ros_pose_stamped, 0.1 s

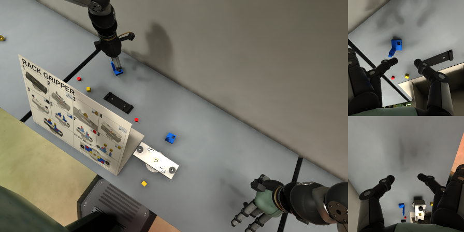R 404 -415 1006, 0 0 -100, -100 1 0, 52, tips 0 -35 145, 23 103 129, 0 34 147, -23 103 129. L 588 279 963, 0 4 -100, -54 -84 -3, 36, tips 0 28 145, 23 -102 129, 0 -26 147, -23 -98 133. Base. Camera 274 -121 1582, 37 10 -93, 51 -85 11
right_pose: {position: {x: 0.4044, y: -0.4146, z: 1.0062}, orientation: {x: 0.705, y: -0.710, z: 0.000, w: 0.003}}
right_gripper: {position: 0.0519}
right_thumb: {thumb_x: 0.0000, thumb_y: -0.0355, thumb_z: 0.1451}
right_index: {index_x: 0.0230, index_y: 0.1028, index_z: 0.1291}
right_middle: {middle_x: 0.0000, middle_y: 0.0341, middle_z: 0.1466}
right_ring: {ring_x: -0.0230, ring_y: 0.1027, ring_z: 0.1291}
left_pose: {position: {x: 0.5882, y: 0.2790, z: 0.9633}, orientation: {x: -0.959, y: 0.283, z: 0.007, w: 0.019}}
left_gripper: {position: 0.0360}
left_thumb: {thumb_x: 0.0000, thumb_y: 0.0276, thumb_z: 0.1450}
left_index: {index_x: 0.0230, index_y: -0.1022, index_z: 0.1295}
left_middle: {middle_x: 0.0000, middle_y: -0.0262, middle_z: 0.1469}
left_ring: {ring_x: -0.0230, ring_y: -0.0980, ring_z: 0.1332}
base: {forward: 0.0000, left: 0.0000, turn_left: 0.000}

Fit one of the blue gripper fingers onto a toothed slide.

right_pose: {position: {x: 0.4044, y: -0.4145, z: 1.0062}, orientation: {x: 0.705, y: -0.710, z: 0.000, w: 0.003}}
right_gripper: {position: 0.0517}
right_thumb: {thumb_x: 0.0000, thumb_y: -0.0355, thumb_z: 0.1454}
right_index: {index_x: 0.0230, index_y: 0.1027, index_z: 0.1292}
right_middle: {middle_x: 0.0000, middle_y: 0.0339, middle_z: 0.1467}
right_ring: {ring_x: -0.0230, ring_y: 0.1027, ring_z: 0.1292}
left_pose: {position: {x: 0.6006, y: 0.3192, z: 0.9540}, orientation: {x: -0.967, y: 0.256, z: -0.004, w: 0.006}}
left_gripper: {position: 0.0359}
left_thumb: {thumb_x: 0.0000, thumb_y: 0.0277, thumb_z: 0.1449}
left_index: {index_x: 0.0230, index_y: -0.1019, index_z: 0.1301}
left_middle: {middle_x: 0.0000, middle_y: -0.0263, middle_z: 0.1469}
left_ring: {ring_x: -0.0230, ring_y: -0.1022, ring_z: 0.1290}
base: {forward: -0.0001, left: 0.0002, turn_left: 0.000}
